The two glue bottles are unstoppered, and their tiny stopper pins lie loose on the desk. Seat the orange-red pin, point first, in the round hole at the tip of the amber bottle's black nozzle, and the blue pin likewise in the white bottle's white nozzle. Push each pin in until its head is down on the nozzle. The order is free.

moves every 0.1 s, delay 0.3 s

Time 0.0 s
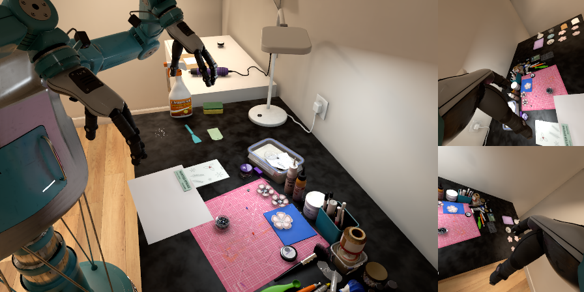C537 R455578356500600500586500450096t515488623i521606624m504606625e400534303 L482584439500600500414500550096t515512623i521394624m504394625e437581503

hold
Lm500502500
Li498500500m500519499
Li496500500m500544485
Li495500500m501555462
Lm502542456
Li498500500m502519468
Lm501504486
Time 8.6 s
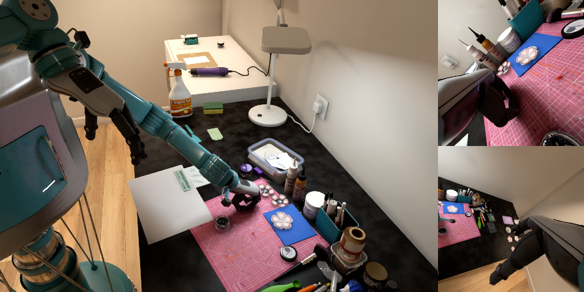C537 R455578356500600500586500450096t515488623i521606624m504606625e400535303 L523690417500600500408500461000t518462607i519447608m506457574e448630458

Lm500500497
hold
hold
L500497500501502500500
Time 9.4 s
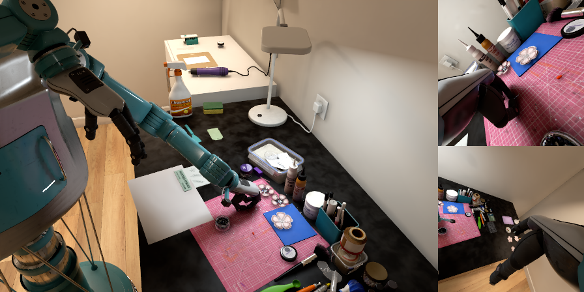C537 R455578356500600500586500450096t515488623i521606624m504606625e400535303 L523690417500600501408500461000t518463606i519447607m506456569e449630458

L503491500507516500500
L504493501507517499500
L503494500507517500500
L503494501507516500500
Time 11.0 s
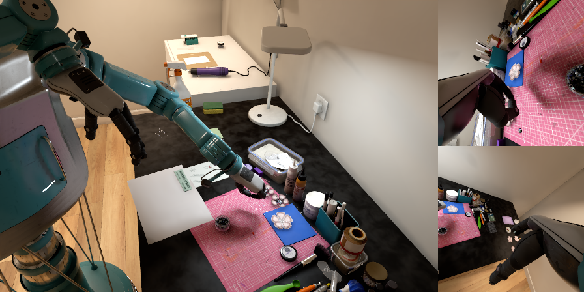C537 R455578356500600500586500450096t515488623i521606624m504606625e400535303 L527677419514594530410500543000t518462606i519447607m506456569e454617471

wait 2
L501497502502502497500
L503494503504504495500
L505490504506506492500
L508486505508508489500
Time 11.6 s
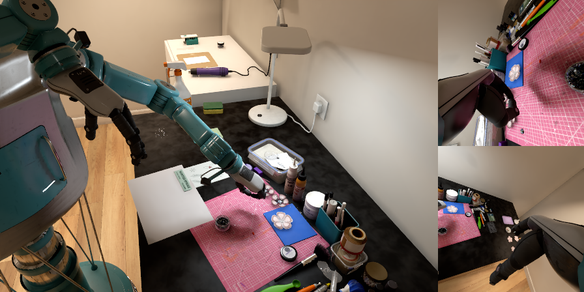C537 R455578356500600500586500450096t515488623i521606624m504606625e400535303 L527676419515594530411500545000t518462606i519447607m506456569e454616472

L508484506509510488500e500490510
L508484507509511488500
L509484508509510487500
L508485507509510487500
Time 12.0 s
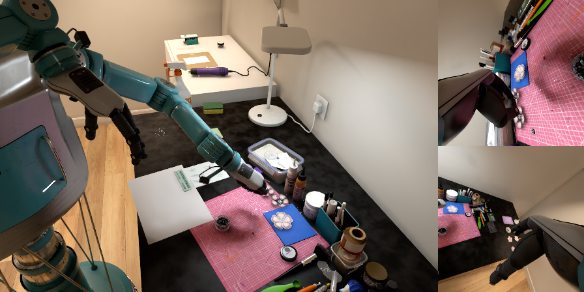C537 R455578356500600500586500450096t515488623i521606624m504606625e400535303 L530672421528589536415506552000t518462606i519447607m506456569e454615474

L508484507509510488500
L509484508509510488500
L510484508509510487500
L509485508509510487500
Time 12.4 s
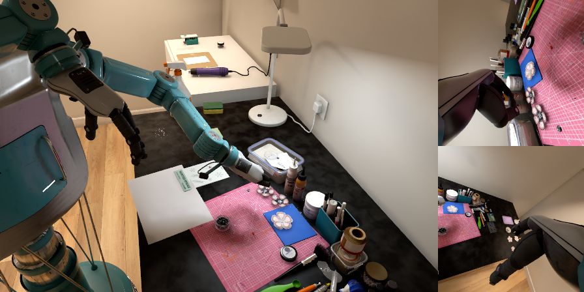C537 R455578356500600500586500450096t515488623i521606624m504606625e400535303 L534665424549577541426512566000t518462606i519447607m506456569e453611478

L509485508509510487500
L509484508509510488500
L509485508509510488500
L510484508509510487500
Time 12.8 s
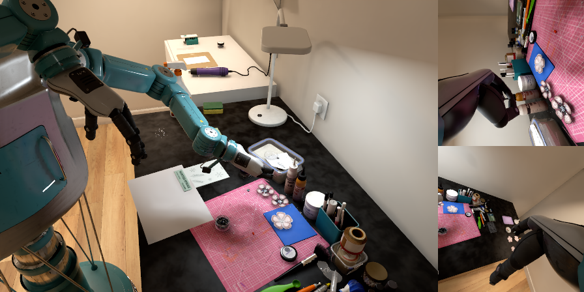C537 R455578356500600500586500450096t515488623i521606624m504606625e400535303 L539658427568561541439515578000t518462606i519447607m506456569e452608482

L510485508509510487500
L510485509509510487500
L511487508509511487500
L514489508509511487500
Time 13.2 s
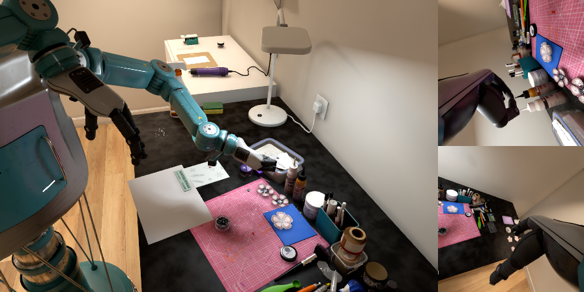C537 R455578356500600500586500450096t515488623i521606624m504606625e400535303 L543650430583542537454514588000t518462606i519447607m506456569e450605486

L519492508509510488500
L522496508509509488500e502510492
L523501507508508490500
L522505506506507492500
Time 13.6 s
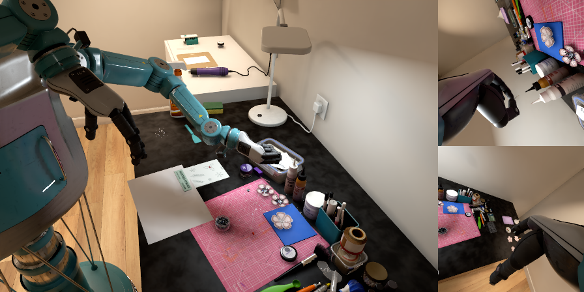C537 R455578356500600500586500450096t515488623i521606624m504606625e400534303 L549644433594521527470510595000t518462606i519447607m506456569e448604488

L518505504504505494500
L513504501503504496500
L507502500502502498500
hold
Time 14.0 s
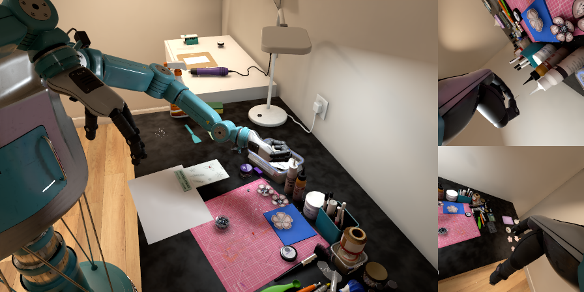C537 R455578356500600500586500450096t515488623i521606624m504606625e400534303 L558643436598505518482502598000t518462606i519447607m506456569e450608483

hold
hold
hold
hold
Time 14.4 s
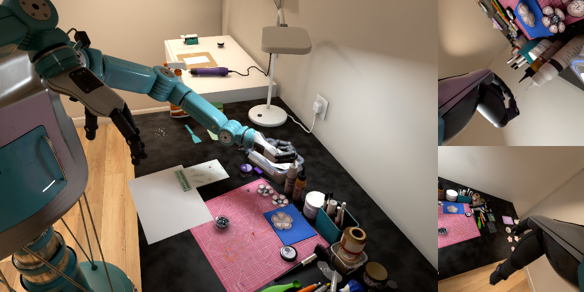C537 R455578356500600500586500450096t515488623i521606624m504606625e400534303 L562644436599500514486500599000t518462606i519447607m506456569e453609480

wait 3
L501501500502500505500
L502502500503501510500
L502501500504501512500
L502502500504501512500
L502502500503500509500
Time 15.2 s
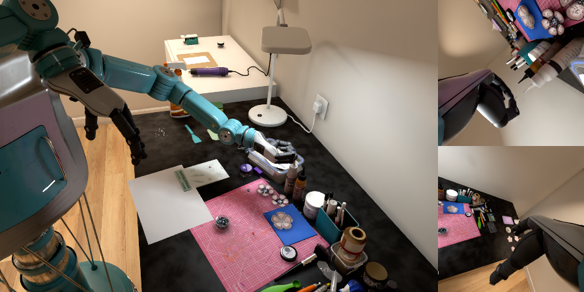C537 R455578356500600500586500450096t515488623i521606624m504606625e400535303 L562645436599505514486498599000t518462606i519447607m506456569e453608480

L502503501502500506500
L501503500501500503500
hold
hold
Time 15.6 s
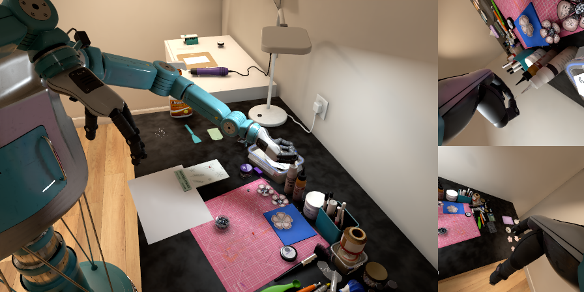C537 R455578356500600500586500450096t515488623i521606624m504606625e400534303 L563646436597518514487491599000t518462606i519447607m506456569e454605482

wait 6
L500500500500500499500
L500500500499500497500
hold
hold
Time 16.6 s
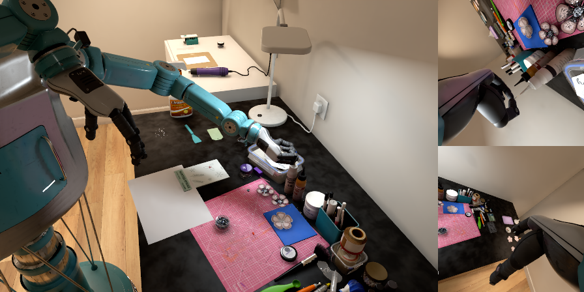C537 R455578356500600500586500450096t515488623i521606624m504606625e400534303 L563647436597520514488490599000t518462606i519447607m506456569e455604481

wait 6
L500501500
hold
L500501500
L500501500
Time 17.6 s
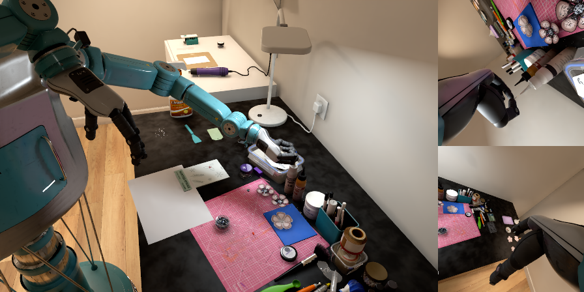C537 R455578356500600500586500450096t515488623i521606624m504606625e400534303 L563647436598517514487491599000t518462606i519447607m506456569e455605481

hold
hold
hold
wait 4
L500501500
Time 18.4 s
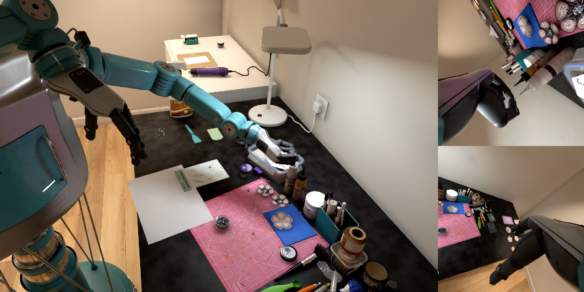C537 R455578356500600500586500450096t515488623i521606624m504606625e400534303 L563647436598517514487491599000t518462606i519447607m506456569e455605481

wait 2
L500501500
hold
L500501500
L500501500
hold
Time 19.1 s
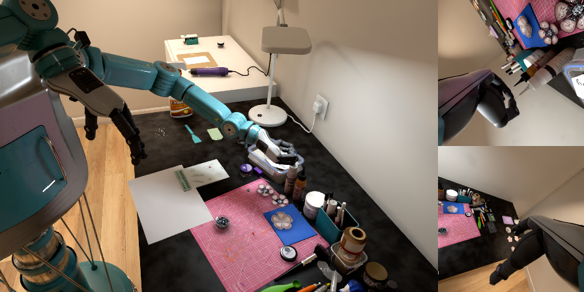C537 R455578356500600500586500450096t515488623i521606624m504606625e400534303 L563647436598517514487491599000t517462606i519447607m506456569e455605481

hold
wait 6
L500499500
L500498500502500502500
L501498500503500503500
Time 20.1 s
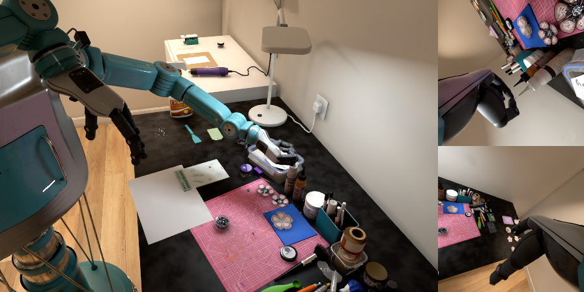C537 R455578356500600500586500450096t515488623i521606624m504606625e400534303 L563647436598517514487491599000t517462606i519447607m506456569e455605481

hold
hold
L500500500
hold
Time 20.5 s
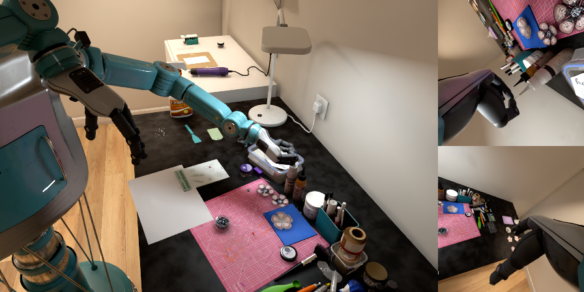C537 R455578356500600500586500450096t515488623i521606624m504606625e400534303 L563647436597519514488489599000t517462606i519447607m506456569e454605481

hold
hold
hold
L500499500
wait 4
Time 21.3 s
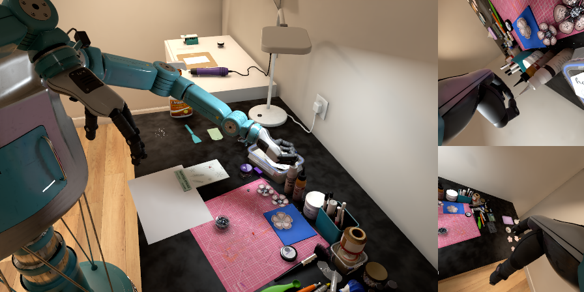C537 R455578356500600500586500450096t515488623i521606624m504606625e400534303 L563647436597520514488488599000t517462606i519447607m506456569e454605481

hold
hold
hold
hold
L500500500500500501500
L500500500500500503500
L500500500
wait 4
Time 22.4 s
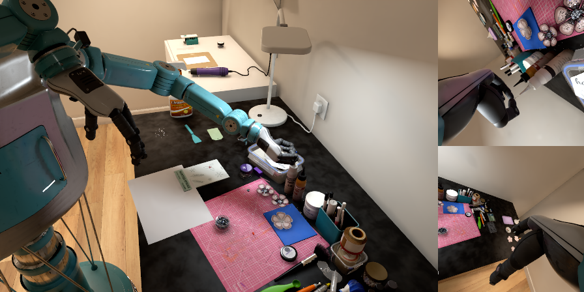C537 R455578356500600500586500450096t515488623i521606624m504606625e400534303 L563647436596522514488488599000t517462606i519447607m506456569e455604481

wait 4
L500501500
hold
L500501500
L500501500
hold
hold
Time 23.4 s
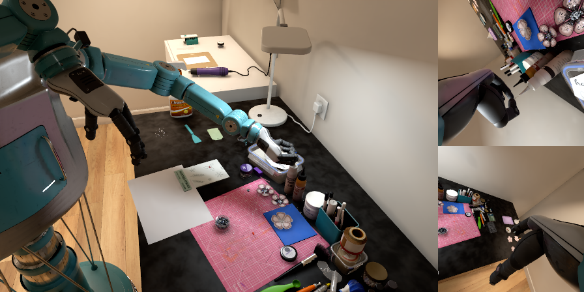C537 R455578356500600500586500450096t515488623i521606624m504606625e400534303 L563647436596522514488488599000t517462606i519447607m506456569e455604481

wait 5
L500495500498499501500
L499490500494498501500e493507503
L497491499489497502500e493507503
L495496498486496503500
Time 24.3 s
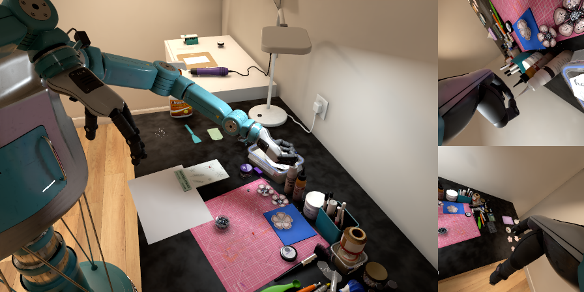C537 R455578356500600500586500450096t515488623i521606624m504606625e400534303 L563647436596522514488488599000t517462606i519447607m506456569e455604481

L495498498483495503500
L495500498482495503500
L495499499482494503500
L495499499483494504500
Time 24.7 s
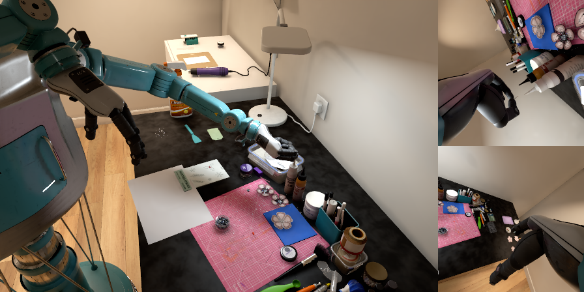C537 R455578356500600500586500450096t515488623i521606624m504606625e400534303 L562645436595528515483504599000t517462606i519447607m506456569e452607482

L495499499483495504500
L495499499482495503500e496503502
L495500499482495503500
L495499499482495503500
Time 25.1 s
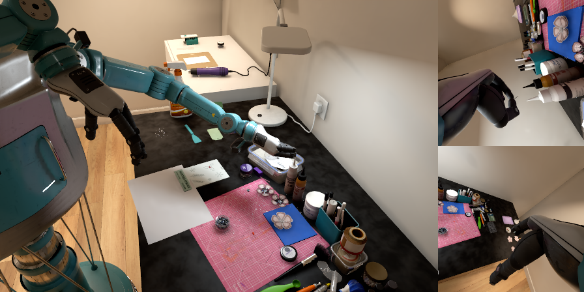C537 R455578356500600500586500450096t515488623i521606624m504606625e400535303 L559645435592537514474527593000t517462606i519447607m506456569e450609483

L495499499482495504500
L495499499483494504500e493510499
L495500499483494503500e492511498
L495500500483495503500
